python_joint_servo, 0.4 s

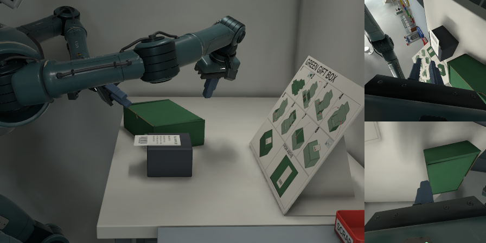R joints 103 27 -96 59 -56 82 -61, 585 -112 153, -3 46 -89, -100 -6 1, 0. L joints 106 34 -117 135 -21 -25 -10, 346 -86 151, 27 -94 -22, 51 33 -80, 22. Torso joints 249. Base. Camera -55 -1264 487, 42 86 -30, 90 -43 2
right.servo_j([1.791, 0.466, -1.673, 1.031, -0.977, 1.439, -1.073])
right.gripper.move(0.000)
left.servo_j([1.852, 0.592, -2.043, 2.348, -0.369, -0.431, -0.172])
left.gripper.move(0.022)
torso.move(0.249)
base.move(0.000, 0.000, 0.000)

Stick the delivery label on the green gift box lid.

right.servo_j([1.862, 0.420, -1.737, 1.046, -1.063, 1.496, -0.987])
left.servo_j([1.578, 0.466, -1.882, 2.424, -0.224, -0.754, 0.059])
